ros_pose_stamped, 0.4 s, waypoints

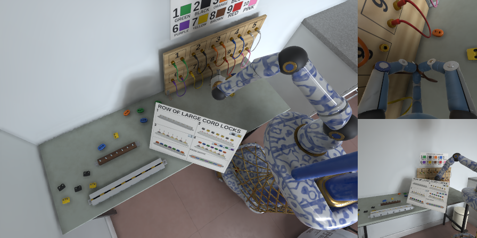R 562 245 102, 69 -41 -60, -64 5 -77, 8, tips 0 -11 131, 10 5 132, -12 5 132. Base. Camera -8 707 1016, 38 -16 -91, -29 -95 4
pose: {position: {x: 0.5619, y: 0.2446, z: 0.1017}, orientation: {x: -0.548, y: 0.706, z: -0.418, w: 0.163}}
gripper: {position: 0.0076}
thumb: {thumb_x: 0.0000, thumb_y: -0.0111, thumb_z: 0.1312}
index: {index_x: 0.0103, index_y: 0.0052, index_z: 0.1323}
middle: {middle_x: -0.0117, middle_y: 0.0052, middle_z: 0.1323}
base: {forward: 0.0000, left: 0.0000, turn_left: 0.000}

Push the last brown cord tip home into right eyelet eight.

pose: {position: {x: 0.5789, y: 0.2339, z: 0.1145}, orientation: {x: -0.701, y: 0.449, z: -0.554, w: -0.013}}
gripper: {position: 0.0000}
thumb: {thumb_x: 0.0000, thumb_y: -0.0112, thumb_z: 0.1314}
index: {index_x: -0.0002, index_y: 0.0042, index_z: 0.1254}
middle: {middle_x: 0.0003, middle_y: 0.0022, middle_z: 0.1233}
